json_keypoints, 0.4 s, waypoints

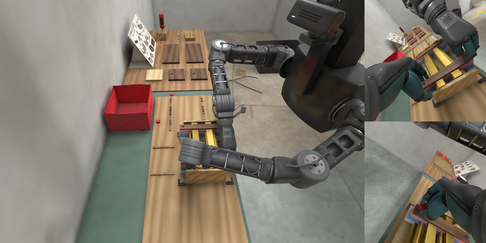R 472 109 935, -4 3 -100, 26 97 2, 13, tips 15 31 124, 23 59 125, 6 59 125, -10 43 55. L 635 115 968, 0 0 -100, 24 97 -1, 36, tips 15 -21 124, 24 -72 125, 6 -73 126, -10 -41 66. Base. Camera 811 600 1698, -19 -68 -70, -96 28 -1
{"right": {"points": [477.3, 105.1, 1054.4, 468.0, 92.5, 934.2, 476.6, 124.6, 934.8], "thumb": [15.3, 30.7, 124.2], "index": [23.0, 58.8, 125.5], "middle": [5.6, 59.3, 124.6], "ring": [-10.4, 43.0, 55.4]}, "left": {"points": [635.1, 115.5, 1088.2, 641.6, 142.2, 968.0, 627.9, 87.6, 968.4], "thumb": [14.8, -21.2, 124.3], "index": [24.1, -72.4, 125.4], "middle": [6.3, -72.7, 125.6], "ring": [-9.9, -40.7, 65.6]}, "base": [0.0, 0.0, 0.000]}

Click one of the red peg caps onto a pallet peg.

{"right": {"points": [479.8, 103.7, 1043.1, 470.1, 98.4, 923.2, 475.5, 117.7, 923.6], "thumb": [17.9, 48.2, 119.0], "index": [21.1, 46.7, 120.8], "middle": [5.5, 52.7, 121.8], "ring": [-10.7, 42.2, 56.1]}, "left": {"points": [635.2, 115.5, 1088.3, 641.6, 142.1, 968.1, 628.0, 87.6, 968.4], "thumb": [14.7, -20.6, 124.3], "index": [24.0, -72.5, 125.4], "middle": [6.3, -72.5, 125.5], "ring": [-10.0, -41.0, 65.5]}}
